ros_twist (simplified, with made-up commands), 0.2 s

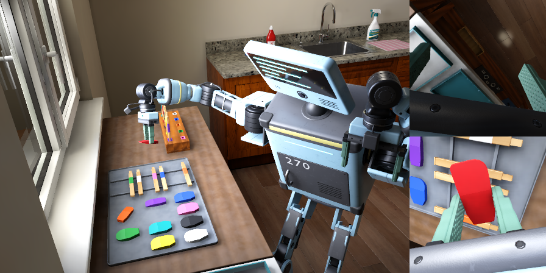R 277 -657 173, 28 19 -94, -27 -92 -27, 35. L 353 238 386, 0 0 -100, 0 100 0, 110. Base. Camera 1191 403 903, -68 -56 -47, -61 79 -6

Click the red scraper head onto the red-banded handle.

right_twist: {linear: {x: -0.201, y: -0.170, z: 0.067}, angular: {x: -0.03, y: -0.44, z: -0.14}}
right_gripper: {position: 0.000}
left_twist: {linear: {x: 0.000, y: 0.000, z: 0.000}, angular: {x: 0.00, y: 0.00, z: 0.00}}
left_gripper: {position: 0.110}
cmd_vel: {linear: {x: 0.000, y: 0.000}, angular: {z: 0.00}}
